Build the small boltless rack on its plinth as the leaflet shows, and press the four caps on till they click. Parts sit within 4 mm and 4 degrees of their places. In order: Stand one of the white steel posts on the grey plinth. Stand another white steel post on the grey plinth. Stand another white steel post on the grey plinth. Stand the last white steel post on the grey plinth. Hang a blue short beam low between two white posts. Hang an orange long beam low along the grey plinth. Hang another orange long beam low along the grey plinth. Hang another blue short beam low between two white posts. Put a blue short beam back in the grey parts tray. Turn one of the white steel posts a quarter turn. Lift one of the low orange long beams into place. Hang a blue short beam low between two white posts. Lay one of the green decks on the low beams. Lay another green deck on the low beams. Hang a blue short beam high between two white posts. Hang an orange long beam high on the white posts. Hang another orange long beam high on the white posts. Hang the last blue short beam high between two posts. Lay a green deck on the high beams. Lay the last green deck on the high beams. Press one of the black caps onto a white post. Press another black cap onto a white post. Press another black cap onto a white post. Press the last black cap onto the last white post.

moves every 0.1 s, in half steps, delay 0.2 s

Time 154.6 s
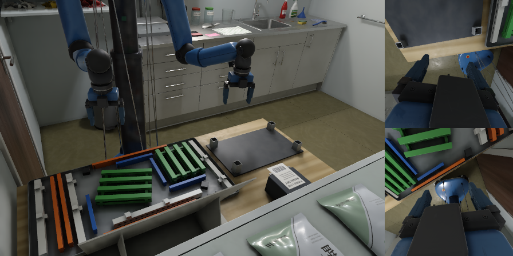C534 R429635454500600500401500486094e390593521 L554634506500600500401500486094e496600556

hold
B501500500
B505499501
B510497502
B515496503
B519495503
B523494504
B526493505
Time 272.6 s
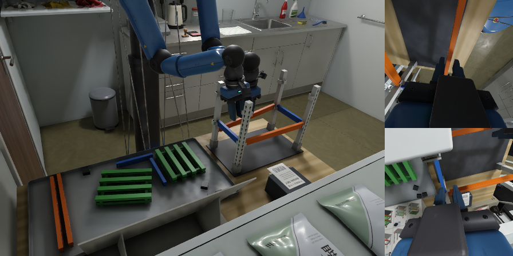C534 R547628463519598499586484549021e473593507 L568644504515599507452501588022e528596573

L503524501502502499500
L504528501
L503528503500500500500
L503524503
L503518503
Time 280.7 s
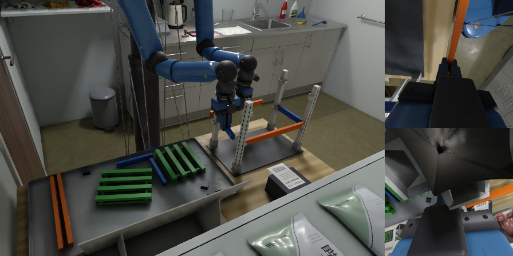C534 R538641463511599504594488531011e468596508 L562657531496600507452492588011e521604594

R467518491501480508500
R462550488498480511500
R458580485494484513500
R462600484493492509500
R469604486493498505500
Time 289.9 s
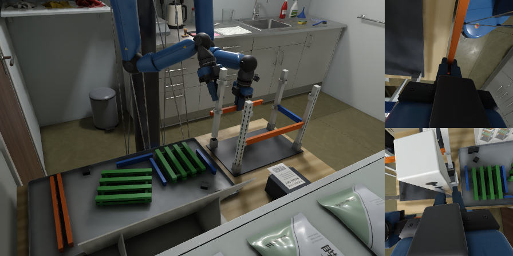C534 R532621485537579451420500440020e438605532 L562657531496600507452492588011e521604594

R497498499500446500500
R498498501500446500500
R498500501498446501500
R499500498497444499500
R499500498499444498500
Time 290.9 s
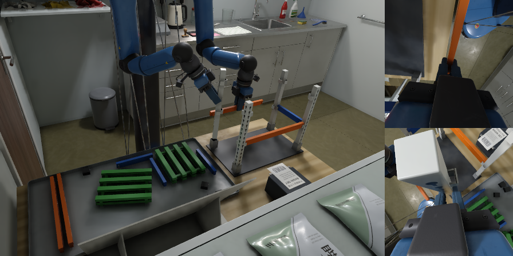C534 R531622484562578506511500401020e439605530 L562657531496600507452492588011e521604594

R499500498500454500500
R499498498500466500500
R498498501498478501500
R499498503498488501500
hold
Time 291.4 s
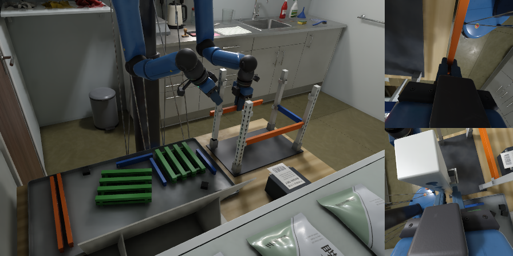C534 R531622484556578528544500410020e446604522 L562657531496600507452492588011e521604594

hold
hold
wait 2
R498498501502500499500
R498498501
hold
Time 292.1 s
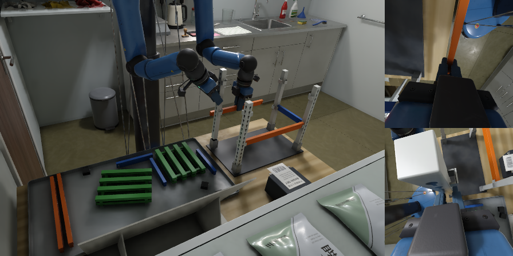C534 R531622484554579529548500412020e447604521 L562657531496600507452492588011e521604594

R500498500
hold
R499498498499502498500
R497500499501502497500
R497504499502502499500
R498506501
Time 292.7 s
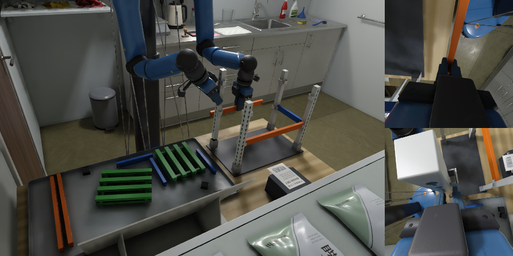C534 R531622484555578529547500412020e446604521 L562657531496600507452492588011e521604594

R498508501
R500510500
R500510500
R498512501
R498518501
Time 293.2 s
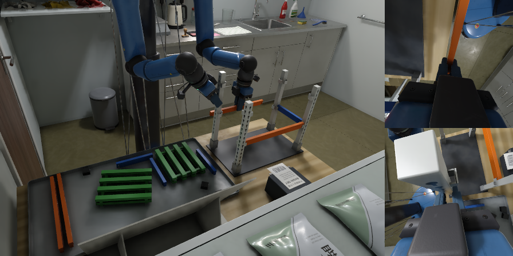C534 R531625484555578529546500411020e446604522 L562657531496600507452492588011e521604594

R498524501
R500526500
R500526500
R498520501
R498516501
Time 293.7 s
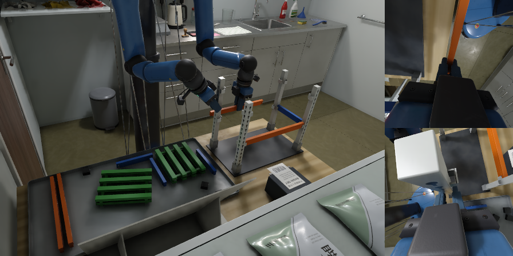C534 R531631484555578529546500411020e445604523 L562657531496600507452492588011e521604594

R500510500
R500504500
hold
R498500501
hold
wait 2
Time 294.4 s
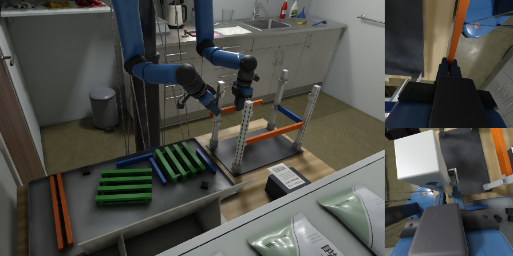C534 R531635484555578529546500411020e444604524 L562657531496600507452492588011e521604594

R500500500500500500510
hold
hold
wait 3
R490494497 L500492494
R477484489 L500482483497500499500
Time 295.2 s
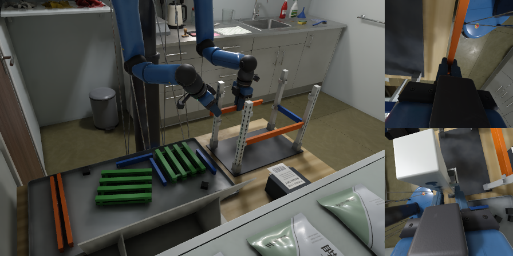C534 R531635484556578529546500411030e444604523 L562657531496600507452492588011e521604594

R463474481 L500468466496502499500
R454466474 L500454449495504498500
R439474467497500503500 L501446440495504498500
R419490459493500511500 L500446441497504497500
R401514457492500518491 L501456451497506497500
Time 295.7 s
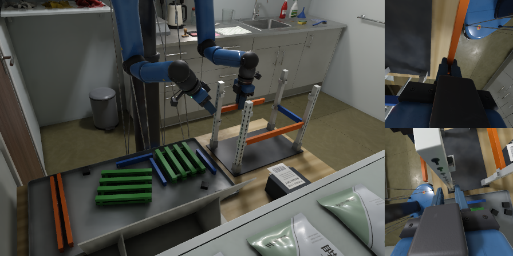C534 R522629479556578529546500411030e442605523 L562649522498600504454496589011e524602587

R390540455487502524500 L502468465495508498500
R384558457482502528500 L503482480496508499500
R386564461482502532500 L502492493497504499500
R386566461483502534500 L500498500
R383568460485500533500
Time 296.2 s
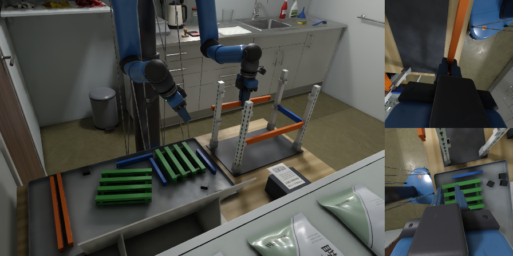C534 R494637467540590519545499411021e438605527 L563640512500600500459499591011e527600581

R383568460485500533500
R384570462485500533500
R394570466486500531500
R411566473486498526500
R440558481490498519500
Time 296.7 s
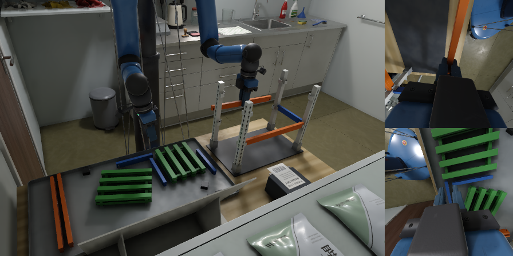C534 R465654458514599507545500411021e436605530 L563640512500600500459500591011e527600581

R469548492493498511500
R489532498
R496514499499500503500
hold
L500498500
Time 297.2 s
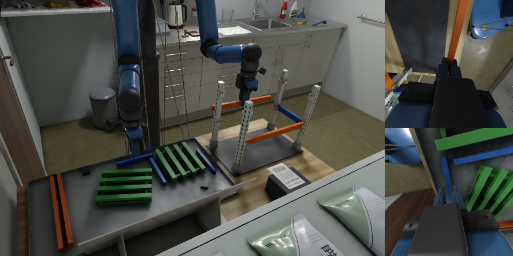C534 R451668454500600500546500411021e435605532 L563640512500600500459500591011e527600581

hold
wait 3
L503498503
L507498502
L513500489500502500500
L518502474
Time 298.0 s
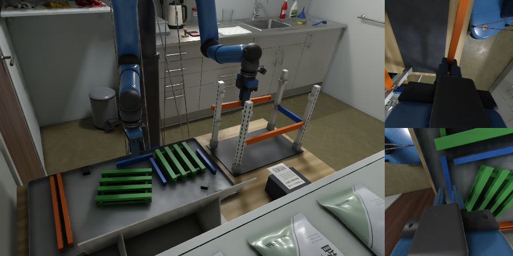C534 R451669454500600500546500411021e435605532 L563640512500600500459500591011e527600581

L520504473
L518504479500498500500
L513504484500492500500
L508506486500490500500
L504506488500490500500
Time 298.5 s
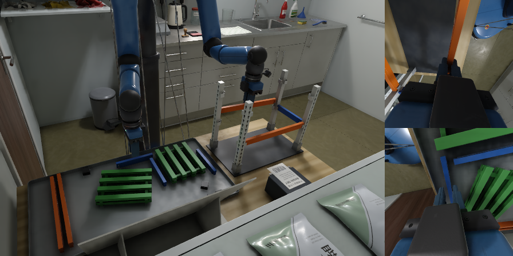C534 R451669453500600500546500411021e435605532 L568641506500600501459499591011e530597575

L501504491500492500500
L499506496
L499506498
L500508500
L501512502
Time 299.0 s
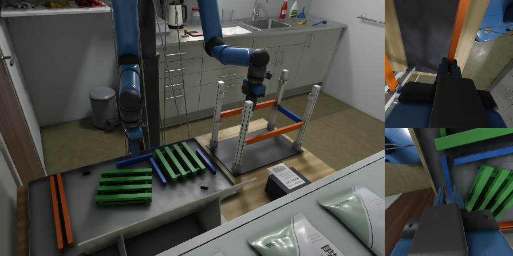C534 R451669454500600500546500411021e435605532 L569643504500600501453499588011e531596573

L499514503
L498512501
L498510501
L500506500
L500502500
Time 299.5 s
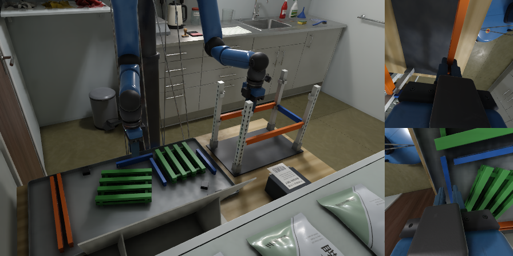C534 R451669454500600500546500411021e435605532 L569647504500600501453499588011e531596574

hold
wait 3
L500500500500500500510
hold
hold
hold
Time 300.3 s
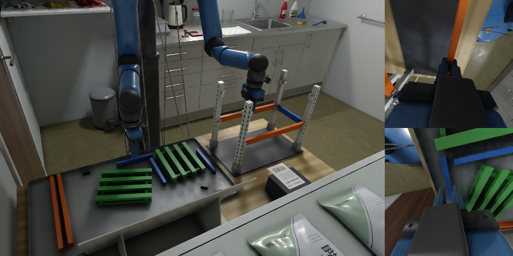C534 R451669454500600500546500411021e435605532 L569648504500600501453499588011e531596574

hold
hold
R502488499499500498500 L498488501
R504472499500502494500 L498468501
L502448506499498498500
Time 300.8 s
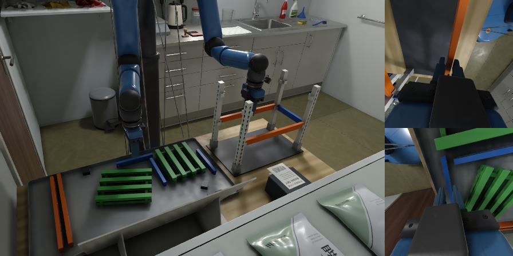C534 R451668454500600500546500411021e435605532 L569647504500600501453499588021e531596574

R499512503501500502500 L506434511497492499500
R499526503500498506500 L514440533494476496500
L527464567492454490500
L534484594491436488500
R499498503 L539492607490430491500
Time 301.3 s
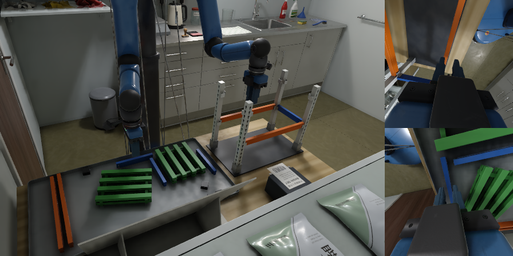C534 R451669453500600500546500411021e435605532 L572633512504600497437505577021e530598579

L542496615491428493500
L543498618493428494500
L541498619496428495500
L540498622496428495500
L542500625496426495500
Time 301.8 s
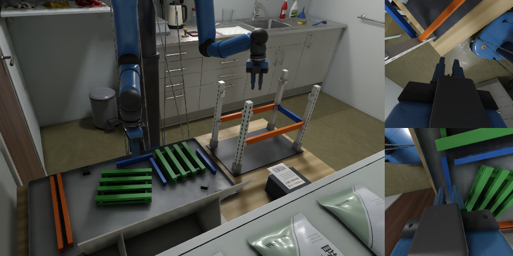C534 R451668454500600500546500411021e435605532 L582631539514599495405515527021e524603595

L544500631496426495500
L542498634497428497500
L540496632497430497500
L540496632496430495500
L540494632496430495500
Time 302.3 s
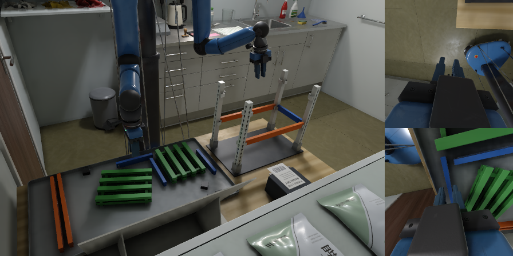C534 R451668454500600500546500411021e435605532 L595630578518598501413517454021e517605606

L539494635495432493500
L537494636495434491500
L534492634495434491500
L534492634494436489500
L533492637493438488500
